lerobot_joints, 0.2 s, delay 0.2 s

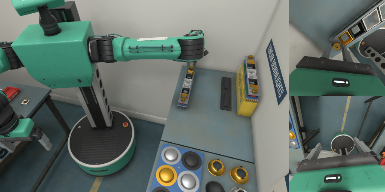R joints 109 11 -90 82 -72 96 -108, 577 39 1115, 0 0 -100, 0 -100 0, 110. L joints 116 61 87 104 -97 -69 -143, -96 726 877, 1 0 -100, 37 -93 0, 37. Torso joints 584. Base. Camera 880 430 1633, -69 -2 -72, 3 100 -6
{"right_j1.pos": 109.4, "right_j2.pos": 11.1, "right_j3.pos": -89.7, "right_j4.pos": 82.2, "right_j5.pos": -71.6, "right_j6.pos": 96.5, "right_j7.pos": -107.7, "right_grip.pos": 100, "left_j1.pos": 115.9, "left_j2.pos": 61.4, "left_j3.pos": 86.6, "left_j4.pos": 104.0, "left_j5.pos": -97.3, "left_j6.pos": -68.7, "left_j7.pos": -142.6, "left_grip.pos": 34, "t1.pos": 584.4, "forward.pos": 0.0, "left.pos": 0.0, "turn_left.pos": 0.0}

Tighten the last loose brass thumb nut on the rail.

{"right_j1.pos": 109.5, "right_j2.pos": 11.1, "right_j3.pos": -89.7, "right_j4.pos": 82.2, "right_j5.pos": -71.6, "right_j6.pos": 96.5, "right_j7.pos": -107.7, "right_grip.pos": 100, "left_j1.pos": 115.9, "left_j2.pos": 59.3, "left_j3.pos": 76.3, "left_j4.pos": 111.1, "left_j5.pos": -98.8, "left_j6.pos": -77.6, "left_j7.pos": -149.3, "left_grip.pos": 34, "t1.pos": 584.4, "forward.pos": 0.0, "left.pos": 0.0, "turn_left.pos": 0.0}
